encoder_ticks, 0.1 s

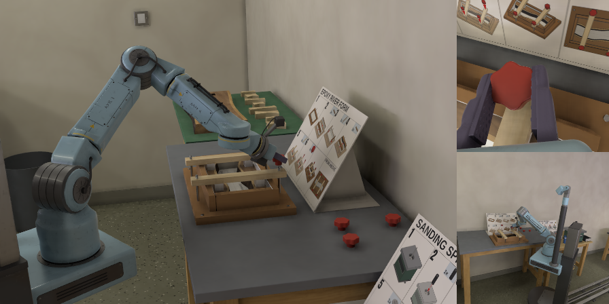R joints -23 52 -63 114 -32 -60 -95, 651 -180 130, 82 -13 -55, -15 -99 0, 32. Torso joints 501. Base. Camera -559 -1313 693, 63 71 -31, 74 -67 -5
1788,2641,1328,3350,1685,1362,968,32,501,0,0,2048

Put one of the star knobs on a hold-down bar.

1790,2644,1329,3349,1681,1363,969,0,501,0,0,2048
